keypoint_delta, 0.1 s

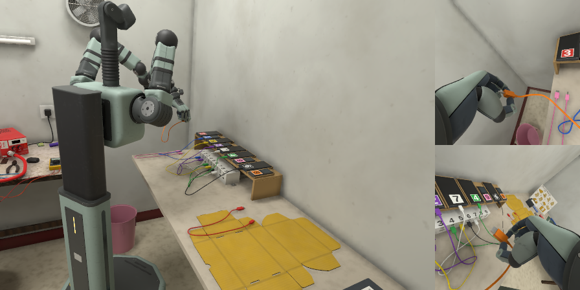R -136 374 1352, 8 99 8, 73 0 -69, 5, tips 15 26 90, 15 51 92, 5 38 53, -8 36 47. L -308 376 1632, 20 98 -4, -16 0 -99, 2, tips 12 -28 90, 15 -48 92, 5 -38 53, -8 -37 47. Base. Camera 647, 3 33 94, 100 -8 0

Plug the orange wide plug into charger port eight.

R500500500504500496496500503t500505498i501494497m500500500r500500500 L500500500500500504499500495t501494497i502507496m500500500r500500500 B501499434
